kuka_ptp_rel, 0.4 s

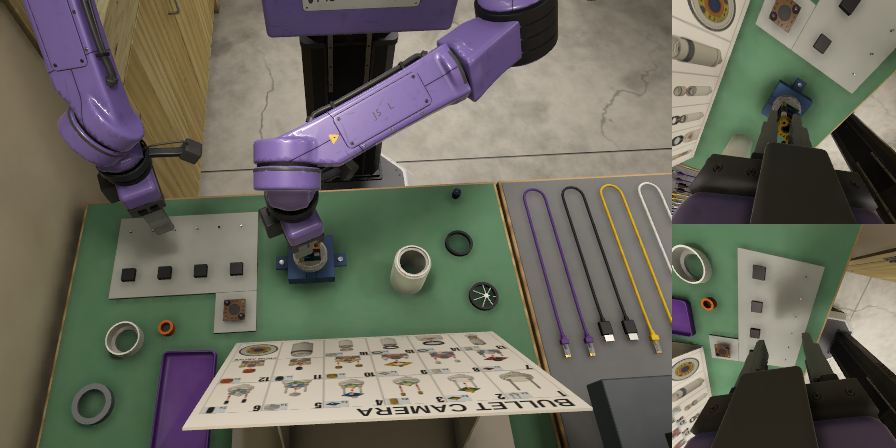R joints 156 25 -5 116 -20 -47 92, 440 -346 121, 0 0 -100, -93 -36 0, 50. L joints 100 -10 71 60 -42 -93 25, 505 -124 113, 0 0 -100, -93 -36 0, 20. Torso joints 766. Base. Camera 833 -86 796, -46 3 -89, 6 100 0

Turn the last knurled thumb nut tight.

R: PTP_REL {A1 -0.06, A2 -0.02, A3 0.03, A4 -0.02, A5 0.00, A6 0.02, A7 0.01}
L: PTP_REL {A1 5.19, A2 -2.40, A3 -7.80, A4 0.00, A5 7.69, A6 5.48, A7 44.23}
